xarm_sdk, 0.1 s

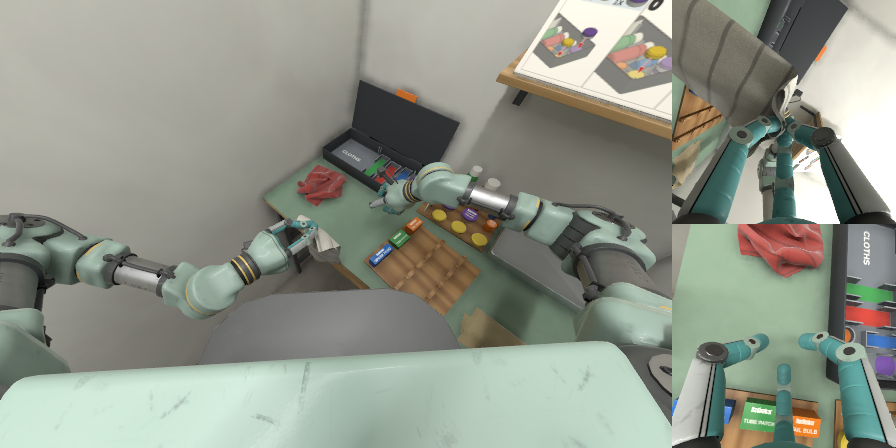R 564 -171 904, 45 35 -82, 42 -89 -15, 40, tips 0 -28 146, 24 14 147, -24 14 147. L 392 40 1037, 65 -73 -19, 71 51 48, 0, tips 0 5 148, 8 -7 149, -6 -3 148. Base. Head -3 56. Camera 97 -4 1492, 55 -3 -83, -5 -100 0
right.set_servo_cartesian([564.3, -171.4, 904.4, -169.6, -33.6, 19.5])
right.set_gripper_position(239)
right.move_thumb(0.0, -28.2, 146.1)
right.move_index(24.2, 13.8, 146.6)
right.move_middle(-24.1, 13.9, 146.7)
left.set_servo_cartesian([391.5, 40.2, 1036.6, 111.6, 59.1, 60.5])
left.set_gripper_position(0)
left.move_thumb(0.0, 5.2, 148.3)
left.move_index(8.4, -6.9, 149.0)
left.move_middle(-6.2, -2.6, 148.4)
base.move(0.0, 0.0, 0.0)
head.move(-3.1, 56.1)

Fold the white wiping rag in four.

right.set_servo_cartesian([564.2, -171.2, 904.3, -169.6, -33.6, 19.5])
right.set_gripper_position(241)
right.move_thumb(0.0, -28.3, 146.1)
right.move_index(24.7, 14.3, 146.5)
right.move_middle(-23.8, 14.1, 146.7)
left.set_servo_cartesian([387.8, 40.3, 1044.3, 103.6, 60.2, 53.5])
left.set_gripper_position(281)
left.move_thumb(0.0, -26.1, 125.7)
left.move_index(-29.1, 16.7, 114.1)
left.move_middle(30.2, 17.5, 114.0)
